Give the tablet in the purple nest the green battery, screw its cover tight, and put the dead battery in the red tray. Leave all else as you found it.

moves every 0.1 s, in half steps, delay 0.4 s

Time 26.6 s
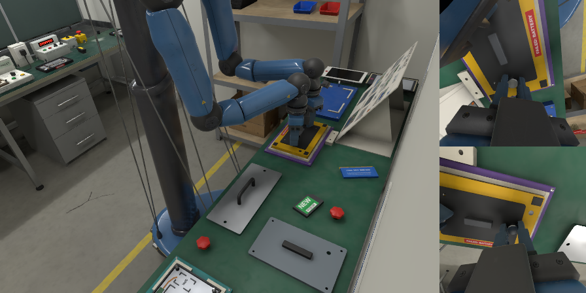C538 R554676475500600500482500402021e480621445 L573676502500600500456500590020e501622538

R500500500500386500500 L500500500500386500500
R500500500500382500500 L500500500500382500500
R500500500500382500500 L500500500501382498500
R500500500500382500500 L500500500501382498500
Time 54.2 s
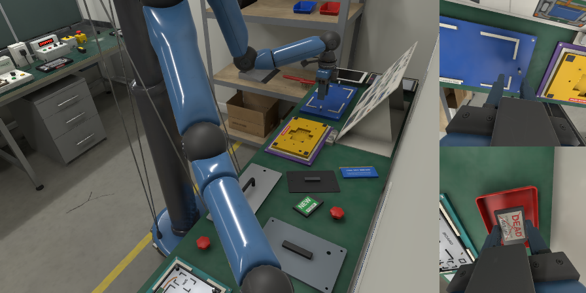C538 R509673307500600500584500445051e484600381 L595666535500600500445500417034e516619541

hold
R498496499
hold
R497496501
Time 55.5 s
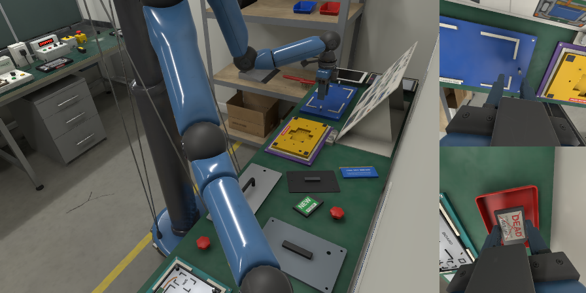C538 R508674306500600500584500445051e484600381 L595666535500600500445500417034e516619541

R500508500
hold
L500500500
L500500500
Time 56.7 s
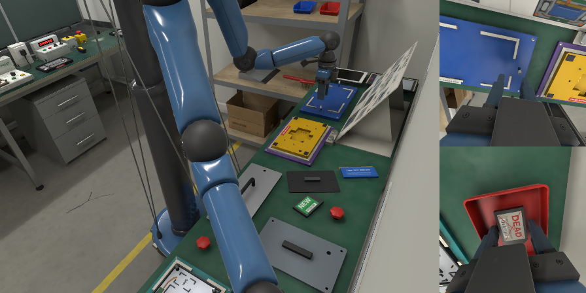C538 R508683306500600500584500445062e485596377 L595666535500600500445500417034e516619541

R516448534500504500506
R532468567500504500500
R545490597500506500500
R551500612500508500500
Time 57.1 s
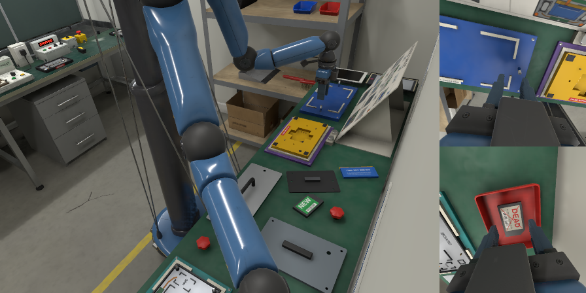C538 R508673306500600500583500445062e484600381 L595666535500600500445500417034e516619541

R551500615502510501500
R551502615502510501500
R552502613503508499500
R551502615501508498500
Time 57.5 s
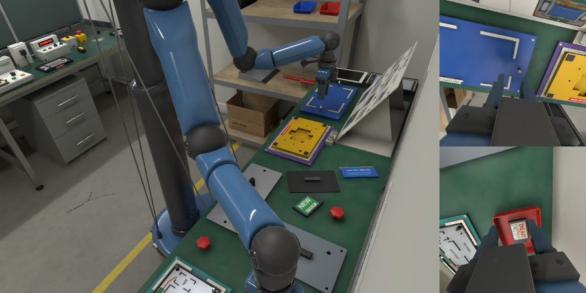C538 R515667323500600499581500441068e484609394 L595666535500600500445500417034e516619541

R551502612500508500500
R551502615502508501500
R552500613503508499500
R552500613501508498500
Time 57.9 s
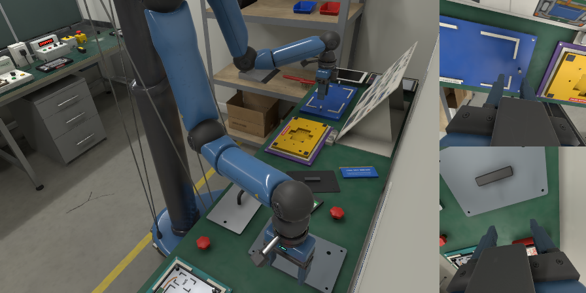C538 R526667348500600500577500436068e482617412 L595666535500600500445500417034e516619541

R552502613501510498500
R551502612503510499500
R550500609502508501500
R547504603502506501500
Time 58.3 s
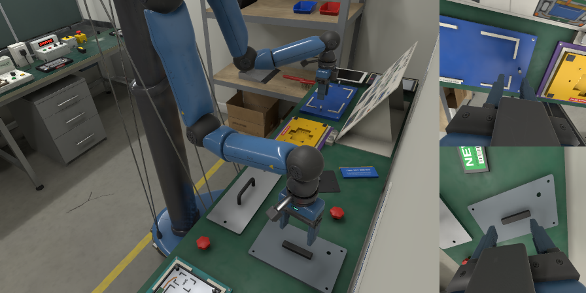C538 R537667372500600499573500431068e480621425 L595666536500600500445500417034e516619541

R540510586501506498500
R524524552501504498500
R509534521
R503524504
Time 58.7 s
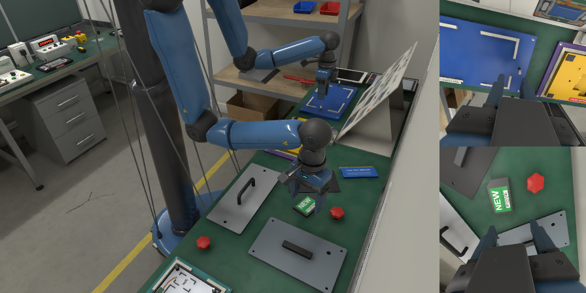C538 R548667396499600499568500427068e478622432 L595666535500600500445500417034e516619541

hold
hold
hold
R502520501500500500497
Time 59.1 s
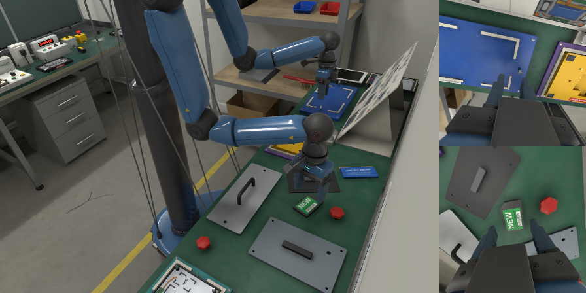C538 R552672406500600499566500425068e478622434 L595666536500600500445500417034e516619541

R502538501
R502540501
R503534499
R500530500
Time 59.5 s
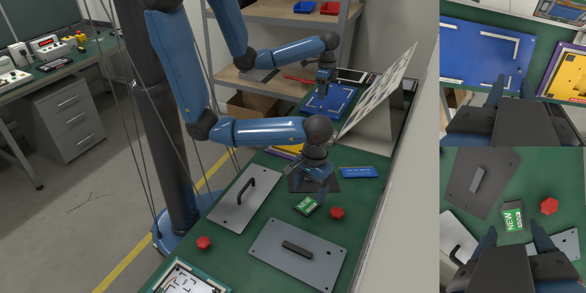C538 R553673406500600500566500425068e478622434 L595666535500600500445500417034e516619541

R500524500500502500500
R500514500
hold
hold
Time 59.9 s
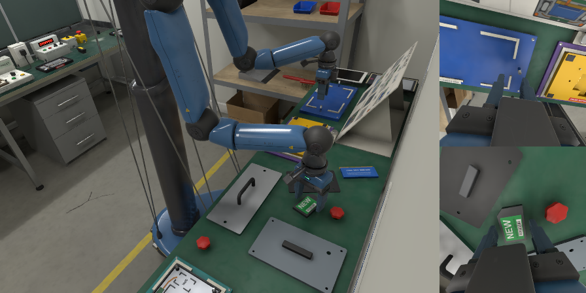C538 R553682406500600500566500425065e478622434 L595666535500600500445500417034e516619541

R497500501500500500465
hold
R500498500
hold
hold
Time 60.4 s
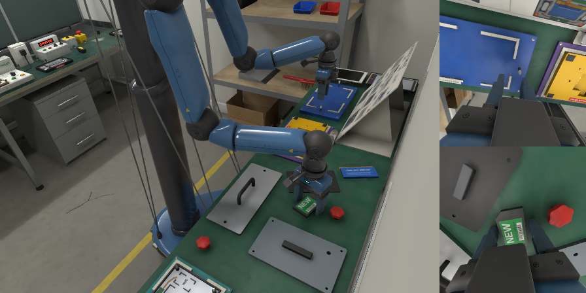C538 R553684406500600500566500425065e478622434 L595666536500600500445500417034e516619541

R500500500
hold
hold
R500482500
